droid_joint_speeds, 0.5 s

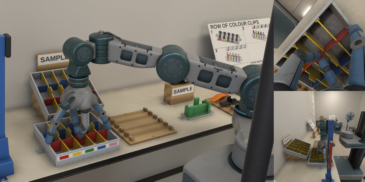R joints 38 -94 69 21 -37 90 93, 447 363 56, 0 0 -100, 100 0 0, 0, tips 0 -9 157, 98 0 156, 0 9 157, -98 0 156. Torso joints 511. Camera -513 776 636, 78 -50 -39, -52 -85 5

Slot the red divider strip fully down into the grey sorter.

[0.00, 0.00, 0.00, 0.00, 0.00, 0.00, 0.00, 0.74, 0.000, -0.045, 0.002, 0.039, 0.000, -0.025, 0.000, 0.049, 0.003, -0.035, 0.000, -0.019, 0.000]
